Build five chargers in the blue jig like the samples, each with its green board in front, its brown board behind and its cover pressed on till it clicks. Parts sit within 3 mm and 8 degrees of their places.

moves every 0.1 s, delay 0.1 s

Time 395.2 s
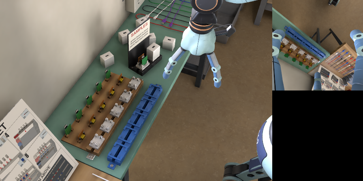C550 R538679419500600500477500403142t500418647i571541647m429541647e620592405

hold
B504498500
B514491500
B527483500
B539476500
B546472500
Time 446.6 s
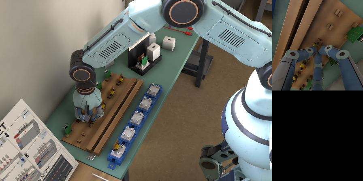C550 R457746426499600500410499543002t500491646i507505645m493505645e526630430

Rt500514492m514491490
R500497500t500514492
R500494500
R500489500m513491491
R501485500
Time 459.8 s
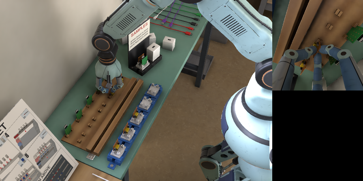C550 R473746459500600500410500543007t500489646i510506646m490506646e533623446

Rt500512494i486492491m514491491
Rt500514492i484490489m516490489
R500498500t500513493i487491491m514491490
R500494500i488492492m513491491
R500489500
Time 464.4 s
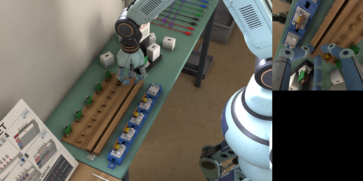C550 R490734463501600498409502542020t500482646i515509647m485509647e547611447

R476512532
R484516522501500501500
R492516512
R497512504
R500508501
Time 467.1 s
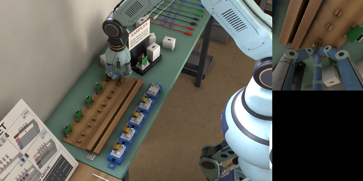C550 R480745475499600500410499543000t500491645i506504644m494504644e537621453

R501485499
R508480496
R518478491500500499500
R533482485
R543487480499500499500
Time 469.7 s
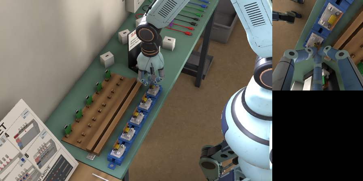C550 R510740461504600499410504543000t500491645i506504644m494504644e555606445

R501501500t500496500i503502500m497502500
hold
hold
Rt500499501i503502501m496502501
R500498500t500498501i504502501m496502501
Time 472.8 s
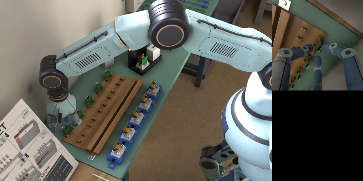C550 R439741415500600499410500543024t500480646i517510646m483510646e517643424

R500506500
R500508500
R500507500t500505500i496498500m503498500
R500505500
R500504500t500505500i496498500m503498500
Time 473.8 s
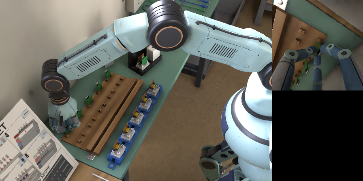C550 R439745415499600499410500543012t500490647i514507647m486508647e517645424

Rt500505500
Rt500508495i487493493m512493494
Rt500516489i476486484m523487485
R500500500t500522483i469482476m530483477
R500497500i471483478
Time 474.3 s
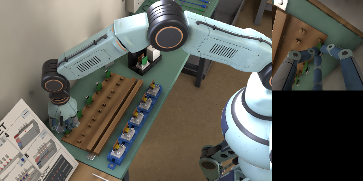C550 R439745415499600499410500543007t500494646i512507646m487507646e517645424

R500494500t500521485
R500489500
R501485500
R503478498
R508472496
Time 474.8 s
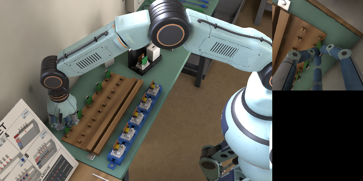C550 R439740415499600499410499543006t500495645i512507645m488507645e519641424

R520471491
R532474485
R540481481500500500500
R544489479
R544495478501500500500
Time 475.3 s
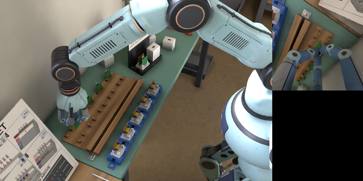C550 R454727408498600500410499543006t500495645i512507645m488507645e532623422

R545498478
R546500478500500500500
R544501479
R538502482
R531504485
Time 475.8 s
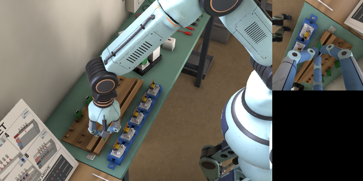C550 R478727397497600500410497543006t500495645i512506645m488507645e546611418

R517510492
R505515498
R500515500
R500512500
R500508500
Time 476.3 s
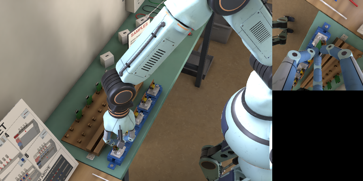C550 R485732394498600500410498543006t500495645i512506645m488507645e546611417

R500506500
hold
hold
hold
R500500501500500501500
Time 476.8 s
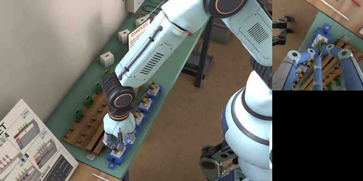C550 R485735394498600500410498543006t500495645i512506645m488507645e544612416

R500501501500500502500
R500503500
R501504500500500501500
R500504500
R500504500
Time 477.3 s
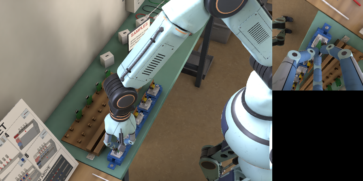C550 R485736394496600500410496543006t500495645i512506645m488507645e544612416

R500505500
R500505500
R500504500t500511494i485491491m516492491
R500503500t500501500i499500500m501500500
R500502500t500498500i502501500m498501500
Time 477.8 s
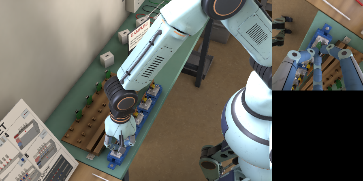C550 R485738394495600500410496543007t500494646i512507646m488507646e543613416

Rt500496499i503502499m497502499
Rt500490500i504502500m495502500
Rt500489500i505503500m494503500
Rt500493501i503502501m497501501
Ri499500501m501499501
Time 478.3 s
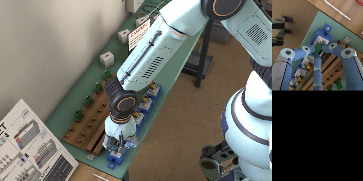C550 R485739394495600500410496543024t500482646i518510646m481511646e543613416

hold
R500497500
R500493500
R500488500m501500500
R498486502t500498500i502501500m499501500
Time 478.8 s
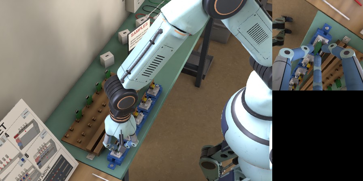C550 R485737394495600500410496543021t500482646i516510647m483509647e544613416

R489490511
R479494521500500499500
R471498530
R466499535500500499500
R464500536500500499500
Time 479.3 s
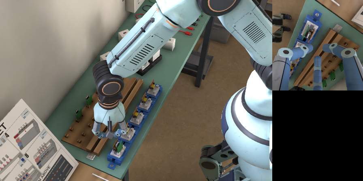C550 R473733406497600500410497543025t500480646i518511647m482510647e540615422

R463500536500500499500
R463502537
R463504537500500499500
R466508535
R470512531
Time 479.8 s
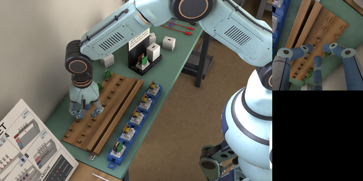C550 R455734424499600499410500543025t500480646i518511647m482510647e530624428

R479516521
R488518512501500500500
R495513505
R499508501
hold
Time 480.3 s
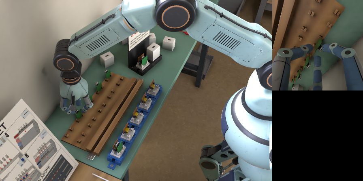C550 R447741432500600500410500543025t500480646i518511647m482510647e522636433

hold
hold
hold
R499503499
R499506498499500500500
R499507499
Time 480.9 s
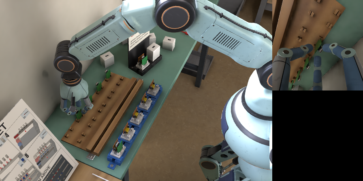C550 R447742432500600500410500543025t500480646i518511647m482510647e522636432

R500507500t500504500i496497500m504498500
R500505500
R500504500t500505500i495497500m505497500
Rt500505500i495497500m505497500
Rt500504500i497499500m502499500
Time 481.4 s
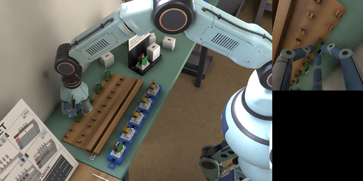C550 R447745431500600499410500543016t500485646i514508647m486508647e521637433

Rt500505500i500500499m500500499
Rt500505500
Rt500505500
Rt500505500
Rt500504498i493496497m507496497
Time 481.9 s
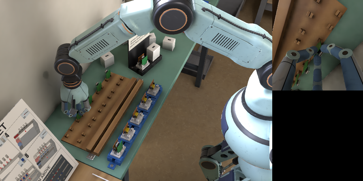C550 R447745431500600499410500543011t500492647i514508647m486508647e521637433

Rt500512492i481489489m519489489
Rt500520485i472484479m528484479
R500497500t500522484i471484477m529484477
R500494500
R501489500t500520486
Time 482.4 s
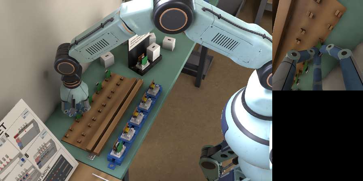C550 R447744432500600499410500543006t500494645i512506645m488506645e521637433

R501485499
R503478498
R508473496
R520472491
R531474485501500501500
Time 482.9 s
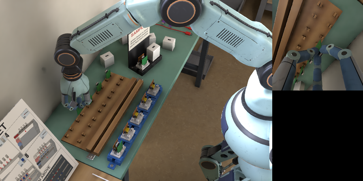C550 R449734430499600499410500543006t500494645i512506645m488506645e525631432

R539481481
R543489479
R545495479
R545498479
R545500479500500500500
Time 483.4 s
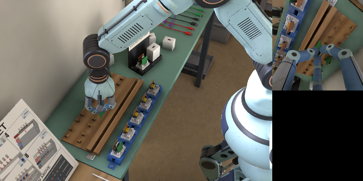C550 R472726420498600500410498543006t500494645i512506645m488506645e541614428

R545501479
R540502481
R530505485
R517511491
R505515497
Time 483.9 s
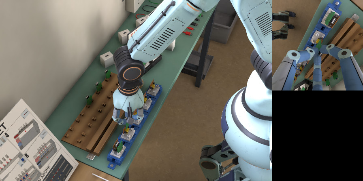C550 R492728410497600500410497543006t500494645i512506645m488506645e553605425

R500515500
R500512500
R500508500
R500505500
hold
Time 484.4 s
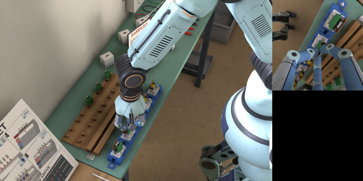C550 R492734410498600500410498543006t500494645i512506645m488506645e550607424

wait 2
R500501501
R500502502500500501500
R501503502
R501503501
R500504500
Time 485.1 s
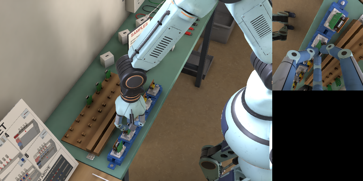C550 R492736410497600500410497543006t500494645i512506645m488506645e549608424

R499504500
R500504500
R500505500t500520487i471486478m529485478
R500505500t500510494i484492491m516492491
R500503500t500499500i500499500m501500500
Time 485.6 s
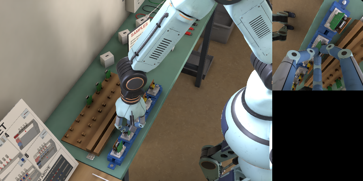C550 R492738410497600500410497543006t500494645i512506645m488506645e548609424

R500502500t500498500i502501500m498501500
Rt500497500i503502500m497502500
Rt500497499i503502499m496502499
hold
Rt500495500i501501500m499500500
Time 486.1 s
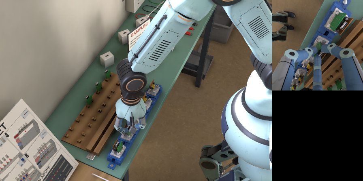C550 R492739410497600500410497543015t500490645i516508645m485508645e547609424

Rt500494501i499500501m501500501
R500499500t500494501i499500501m501500501
R500497500t500496501m500500501
R500493500t500498501
R500489500i500501500
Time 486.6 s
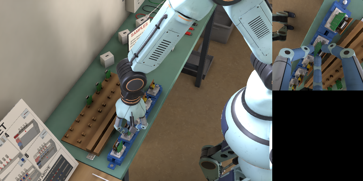C550 R492738410497600500410497543020t500482646i516509646m484509646e548608424

R498487502t500498500i502502500m498501500
R489489511t500498500
R479494521m499501500
R471498529500500499500
R466499534
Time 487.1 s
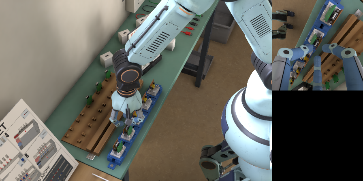C550 R488733415497600500410497543024t500480646i517510646m483510647e549608426

R464500537500500499500
R463500537
R463502537500500500500
R464504536500500500500
R465508535
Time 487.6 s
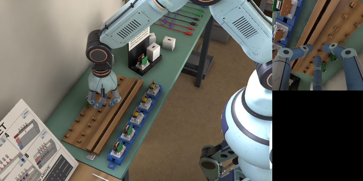C550 R469733434499600499410499543024t500480646i517510646m483510647e537617434

R469513531
R479517522501500500500
R489517511
R495513504
R499507501
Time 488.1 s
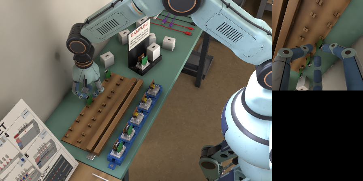C550 R455740448500600499410500543024t500480646i517510646m483510647e527629440

R500503500
hold
hold
hold
R500502500
R500505500
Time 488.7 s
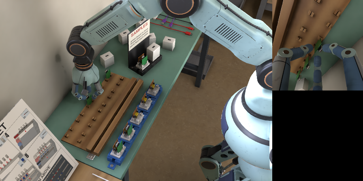C550 R454742448499600500410499543024t500480646i517510646m483510647e526631440

R500507499
R500507499t500505500i497498500m504498500
R500505500
R500503500499500500500t500505500i497498500m504498500
R500502500t500505500i496498500m504497500
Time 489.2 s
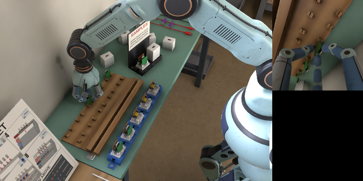C550 R454745448499600500410500543018t500484646i515509646m486508647e525632440

Rt500505500i496498500m504497500
Rt500505500i501500500m500500499
Rt500505500m500501499
Rt500505500
Rt500505500
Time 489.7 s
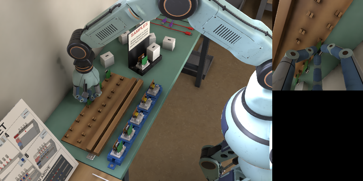C550 R454745448499600499410500543012t500491647i515508647m487508647e525632440

Rt500504497i492496496m507495496
Rt500511493i482490490m517489490
Rt500518487i474485482m526484481
R500497500t500515490i479488487m521487486
R500494500
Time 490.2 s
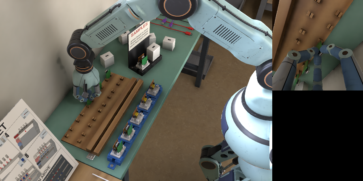C550 R454745448499600499410500543007t500494646i513507645m488507645e525632440

R500489500
R501485500i480490488
R504478499
R508472496
R520471490
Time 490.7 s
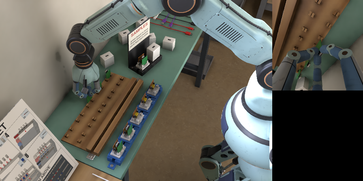C550 R455738448499600499410500543006t500494645i513507645m488506645e528628440

R531474485501500500500
R539481481t500516490i479488486m522488485
R543489479500500500500t500518488i476487483m525486482
R545495479t500520486i473485481m527485479
R545498478t500521485i472485479m528484478
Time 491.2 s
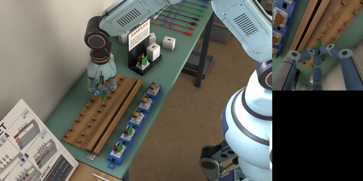C550 R474726438498600500410498543006t500494645i512507645m489506645e546610435

R546500478500500500500
R544501479
R539502482t500519488i475487483m526486481
R530504486t500520487i474486481m527485479
R517510491t500519488i475486482m526486481
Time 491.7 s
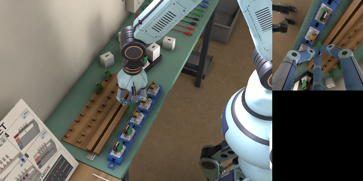C550 R497727428497600500410497543006t500494645i512507645m489506645e559602431

R506515497t500516490i478488485m523487484
R500515500t500514491i480490487m521489486
R499512500
R500508500
R500506500
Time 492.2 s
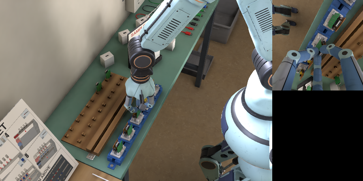C550 R500733426498600500410498543006t500494645i512507645m489506645e556604431

hold
hold
hold
hold
R501501501500499500500
R502502501500498501500
